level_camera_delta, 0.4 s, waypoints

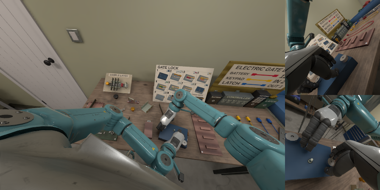R 136 567 247, 0 100 0, -79 0 -62, 38, tips 15 20 124, 21 73 125, 4 74 125. L 194 566 172, 26 90 34, -58 43 -69, 17, tips 16 -33 122, 21 -65 125, 4 -65 125. Base. Camera 619, 0 75 67, 100 0 0

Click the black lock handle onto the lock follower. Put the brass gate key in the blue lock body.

R500501500500500500501t500499500i500500500m500500500 L496515499500500503537t497538502i500500500m500500500
